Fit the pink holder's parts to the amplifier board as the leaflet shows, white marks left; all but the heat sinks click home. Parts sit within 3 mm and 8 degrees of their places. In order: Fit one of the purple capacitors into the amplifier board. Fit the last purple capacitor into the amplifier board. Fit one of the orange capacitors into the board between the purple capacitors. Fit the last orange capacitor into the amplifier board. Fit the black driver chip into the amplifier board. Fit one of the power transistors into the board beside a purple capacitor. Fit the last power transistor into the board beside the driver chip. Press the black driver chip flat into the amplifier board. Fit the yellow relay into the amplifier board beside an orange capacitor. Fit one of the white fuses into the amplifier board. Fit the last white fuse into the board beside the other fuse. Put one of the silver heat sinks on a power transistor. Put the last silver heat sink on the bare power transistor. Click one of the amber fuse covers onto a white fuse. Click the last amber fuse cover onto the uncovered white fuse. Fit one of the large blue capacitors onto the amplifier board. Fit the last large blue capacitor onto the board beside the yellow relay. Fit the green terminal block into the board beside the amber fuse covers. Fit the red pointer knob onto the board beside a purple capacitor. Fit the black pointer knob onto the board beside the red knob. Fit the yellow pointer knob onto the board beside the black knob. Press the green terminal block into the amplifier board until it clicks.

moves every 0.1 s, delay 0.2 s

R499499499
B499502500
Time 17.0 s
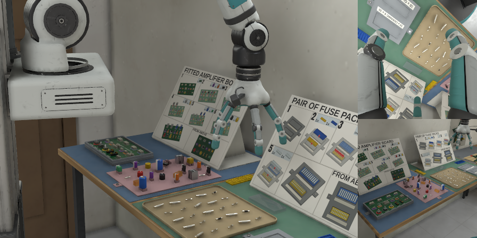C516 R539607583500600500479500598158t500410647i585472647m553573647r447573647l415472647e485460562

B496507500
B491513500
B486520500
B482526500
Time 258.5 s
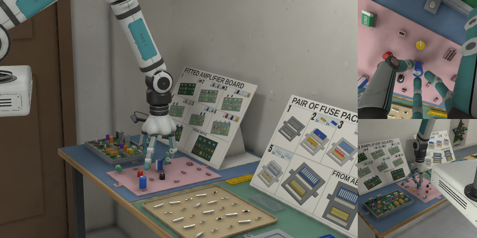C516 R484653674500600499600500502030t500477647i612463629m514519647r487519647l388464629e437502655

hold
Rt500502500m498498500r501498500
R500499499t500506500m497496500r503495500
R500500499m497496500
Rt500506500m496495500r503495500
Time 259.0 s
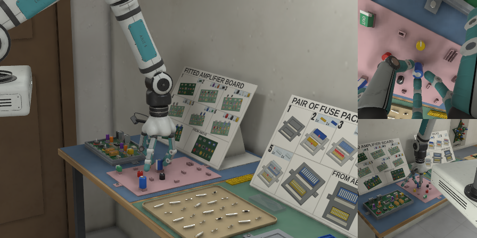C516 R484654674500600500600500502028t500478647i612463629m513518647r487518647l388464629e437502655

Rt500506500m496495500r504495500
Rt500500499m499499499r504495499
Rt500509494i498501502m495493495r505493495l502500502
Rt500518489i495502505m490487490r509488490l504501503
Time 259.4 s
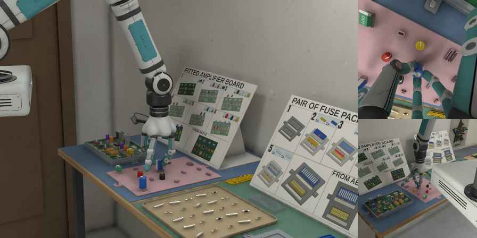C516 R484654674500600500600500502019t500483648i612463629m510514648r490514648l388464629e437503655

Rt500522487i494502505m488485489r510486489l506502505
Rt500517491i494502505m491488492r509489492l506502505
Ri494502505l506502505
Ri494502505l506502505
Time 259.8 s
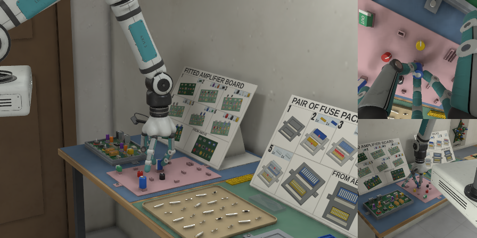C516 R484654674500600500600500502016t500485646i607465634m510514647r490512646l392465633e437503655

Ri494502504l506502504
Rt500516490i494502504m491487491l506502504
Ri496501503l506502504
Ri494502503l507502504
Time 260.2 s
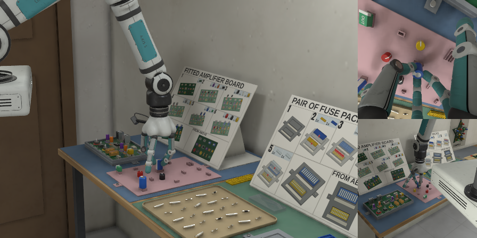C516 R484654674500600500600500502016t500484646i600467639m510514647r490512646l399467638e437503655

R499496499i497501502l507502504
R499493500500501500500i499500500l507502504
R496488506500506500500i498501501l505502503
R492484514500513500500
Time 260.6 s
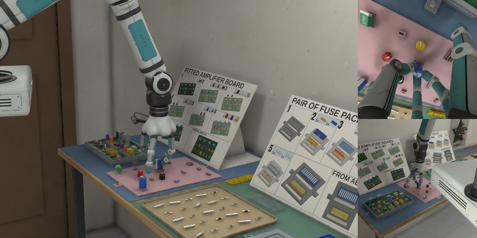C516 R484653674500600500600500501016t500484646i595469643m510514647r491512646l407469643e437502655

R485487527500525500500
R480493538500535500500t500518489i497501501m490485490r511487490
R477497544501540500500t500520487m489483488r512486488
R477498544501542500500t500522486i497501501m488482487r513484488
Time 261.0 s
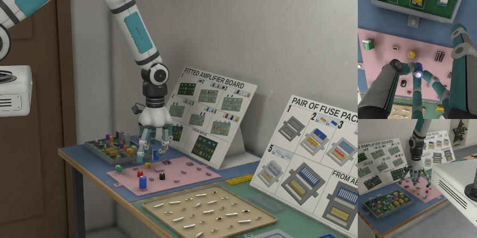C516 R480648683500600499596500474016t500485646i593470644m510514647r491512646l411471645e433499658

R477499544501542500500
R477499544501541500500i498500501m487482487
R477499544501541500500
R478500542500541500500
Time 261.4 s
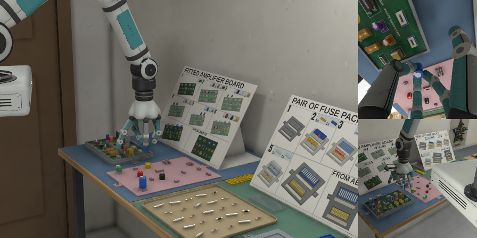C516 R470648703500600500563500423016t500485646i590471645m510513647r491512646l411471645e427499669

R479501540501539500500
R484501529501528500500
R491500515501515500500
R497499505501506500500
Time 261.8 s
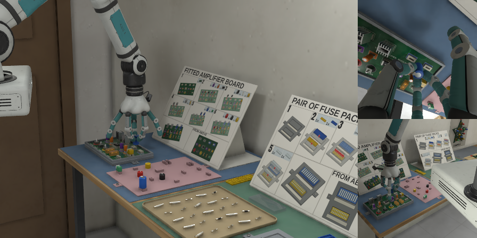C516 R461649721500600500511500401016t500485646i589471645m510513647r491512646l411471645e421502679

R499499501
hold
hold
hold
R500501499500499500500
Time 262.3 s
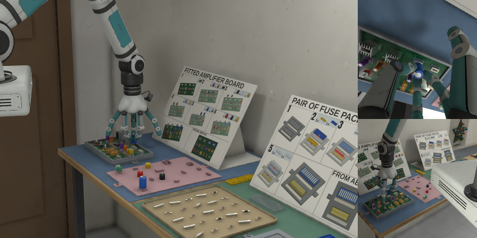C516 R460649724500600500502500400016t500485646i589471645m510513647r491512646l411471645e420503681

R500504498500498500500
R500504498500498500500
R499503498
R499504499
R499505499r513485488
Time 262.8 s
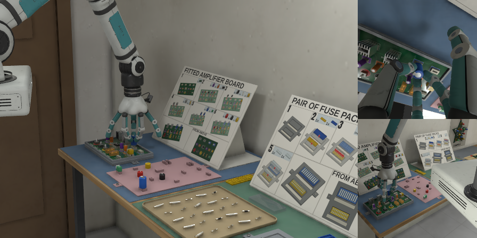C516 R460650724500600500504500400016t500485646i589471645m510514647r491512646l411471645e420504681

R499505499
R499505499
R499505499
R499505498
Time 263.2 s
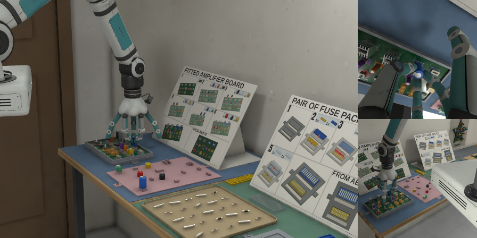C516 R460652724500600500504500400016t500485646i589471645m510514647r491512646l411471645e421505682

R499504498
R499505498
hold
hold
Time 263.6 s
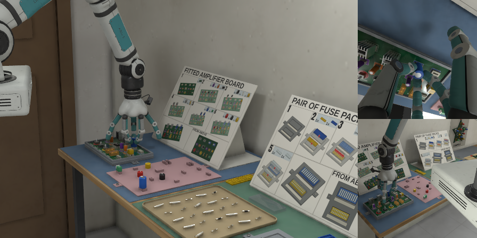C516 R460652724500600500504500400015t500485646i589471645m510513646r491512646l411471645e421505682

R500500499t500513492m492489493r508491493
R499501499t500502499m499498499r502498499
R499501498t500499500m500501500r500501500
R499500498
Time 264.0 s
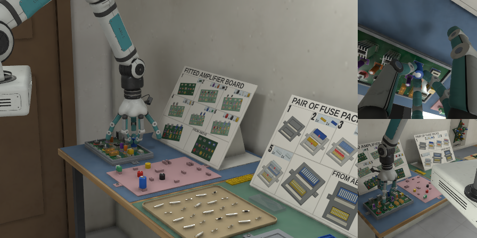C516 R460652724500600500504500400016t500484646i589471645m510514647r491512646l411471645e421505682

Rm500501500r500501500
Rt500500499m501501500r500501500
Rt500497499m502503499r498503499
Rt500496499
Rm501501500
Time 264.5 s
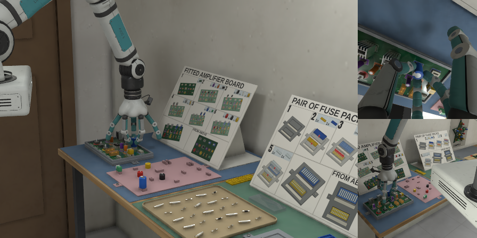C516 R460653724500600500504500400020t500482647i589471645m511515647r490514647l411471645e421505682

Rt500499501i509497495r499501501l491497495
R499498499t500499501i515495491m501501501r499502501l487496492
R499494499t500499501i518494488m501501500l485495491
R500489499i515496490l486495490
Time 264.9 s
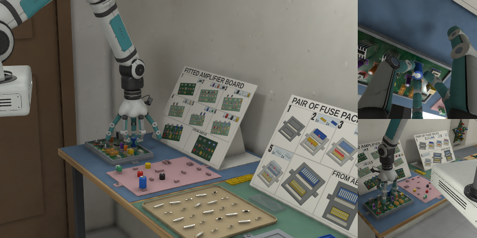C516 R460653724500600500504500400026t500479646i590470645m513517646r488517646l409471645e421505682

R500483497500499500500t500499500i509497493l489496491
R500481492500497500500i506498495l495498495
R502487479500493500500l496499496
R504495463500488500500l497499498
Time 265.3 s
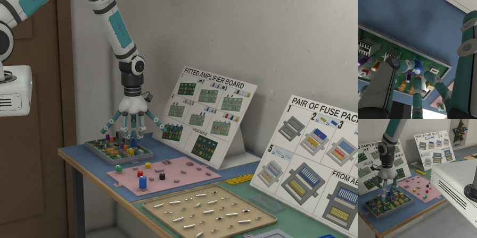C516 R460649723500600500505500400029t500478647i610464632m513518647r487518647l392465633e420502680

R507498448500482500500l495499496
R509499437500477500500
R509500431500475500500
R509500431500475500500
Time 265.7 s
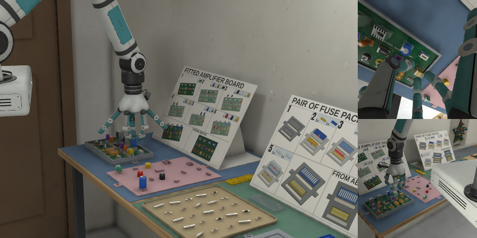C516 R462645709500600500522500403029t500477647i612463629m514518647r487518647l390464632e421496673

R508500431499476500500
R508500431499476500500
R509500431499475500500
R509500432499475500500
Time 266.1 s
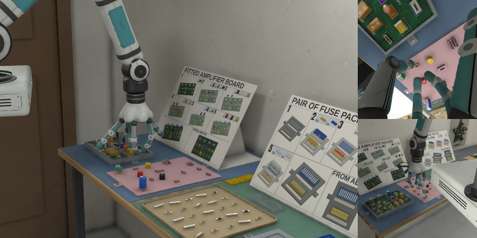C516 R466646679500600501556501417029t500477647i612463629m514518647r487518647l388464630e426492658

R509501434499476500500
R508500439499478499500
R506500453499483499500
R504500469499489500500
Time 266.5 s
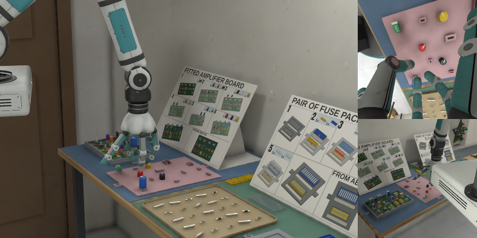C516 R469646650500600501582501443029t500477647i612463629m514518647r487518647l388464630e430490641

R502500484499494500500
hold
hold
R500499500
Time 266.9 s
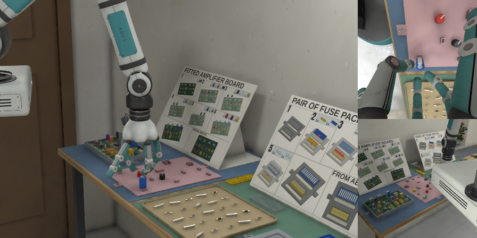C516 R471646635500600500591500459029t500477647i612463629m514518647r487518647l388464630e432490632

hold
hold
R501504501
R503509502
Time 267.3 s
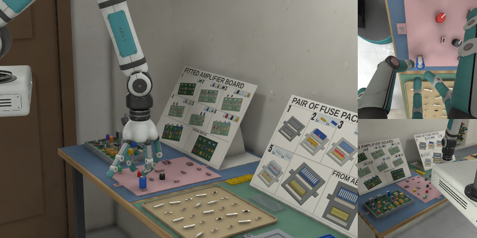C516 R471646635500600500591500459029t500477647i612463629m514518647r487518647l388464630e432490632

R503513502
R502514501
R500512500
R499508499
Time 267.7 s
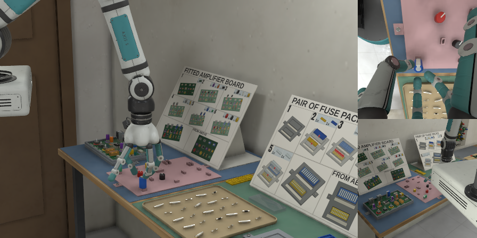C516 R472650636500600500591500459029t500477647i612463629m514518647r487518647l388464630e434493633

hold
R500500499
Rt500502500m499499500r501498500
Rt500505500m497496500r503496500
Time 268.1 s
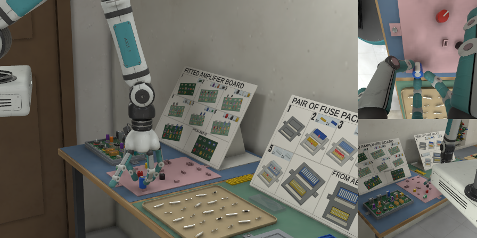C516 R473654636500600500591500459029t500477647i612463629m514518647r487518647l388464630e437496633

Rr503496500
R499500500t500505500m497496500r503496500
Rt500505500m497496500r503495500
Rt500500499m497496500r500499500
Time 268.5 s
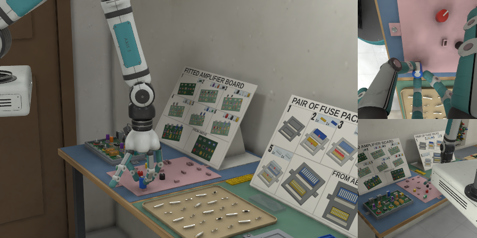C516 R473654636500600500591500459021t500482647i612463629m511515647r489515647l388464630e437496633

Rt500508495i499501501m495494496r505493495l501500501
Rt500517490i496502504m491488491r510487490l504501503
Rt500518489i494502505m491488490l506502505
R500499499t500516491i494502505m492489492r509489492l506502505
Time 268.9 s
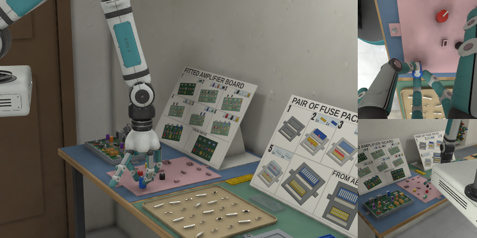C516 R473654636500600500591500459017t500483646i612464630m510513647r490513647l388464630e437496634

Ri494502505l506502505
Ri494502505l506502505
Ri494502505l506502504
Ri494502504l506502504
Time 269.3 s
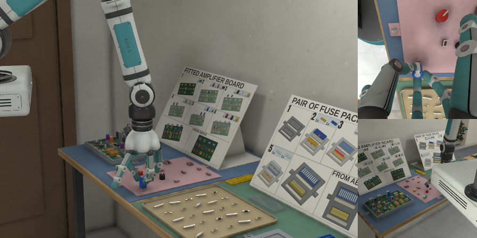C516 R473654636500600500591500459016t500484646i605466636m510513646r490513646l395466636e437496633

Ri497501502l506502504
Rl507502504
R499497500i498501501
R499493501
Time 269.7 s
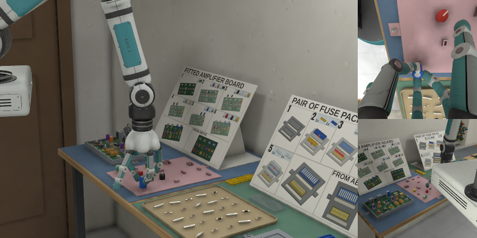C516 R473654636500600500591500459016t500484646i599468641m510513646r490513646l402469641e437496633

R498487510i497501501l503501502
R497484522i497501502l503501501
R495487539i496501502
R494493554
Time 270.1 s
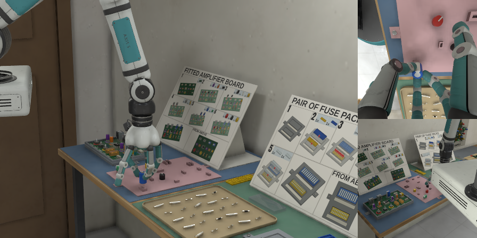C516 R473650640500600500591500459016t500484646i596469642m510513646r490513646l408470644e435494635

R494497564l501500501
R493498567t500517490i498500501m491487491r510487491
R493499568t500519488i498501501m490485489r511485489
R492499567502500501500t500521486m489484488r512484488l501500500
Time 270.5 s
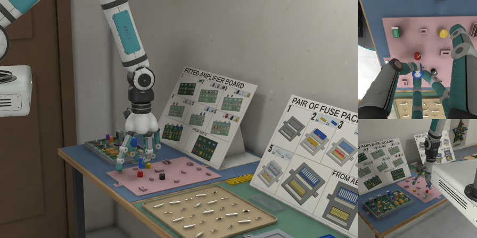C516 R471648664500600499591499459016t500484646i592470644m510513646r490513646l410471645e431492648

R493499567l500500499
R494499566i498500500
R494500560l500501500
R494501550
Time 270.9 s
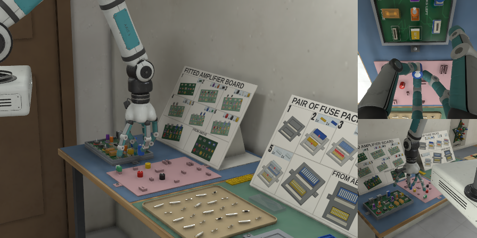C516 R468648694499600500591500459016t500484646i591471645m510513646r491513646l411471645e427496664

R496501533
R498501516t500518489m490486490r511486490l501500500
R499499505t500516491i500500501m491487491r510487491
Rt500514492m492489492r509489492
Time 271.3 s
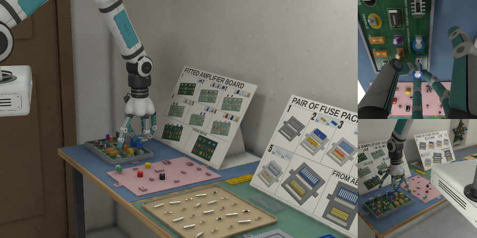C516 R467648713499600500591501459016t500484646i589471645m510513646r491513646l411472645e424501674

R500499499
hold
hold
hold
R500500498500499499500
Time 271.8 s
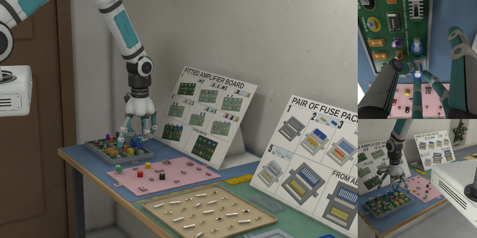C516 R467649714499600501591501459016t500484646i589471646m510513646r491513646l412472645e424501675

R501503497500498499500
R500505497500498500500
R500506498
R500506499
R500506499t500516491i500500499m492488492r509488492
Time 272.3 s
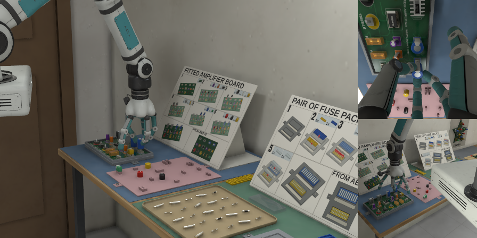C516 R467650713500600500592500461016t500484646i589471646m510513646r491513646l412472645e425502675

R499506499t500518489m490486490r510487490
R499506499t500520487m489485489r511485489l499500500
R499507498t500521486m488484488r512485488
Rt500521487r512485489
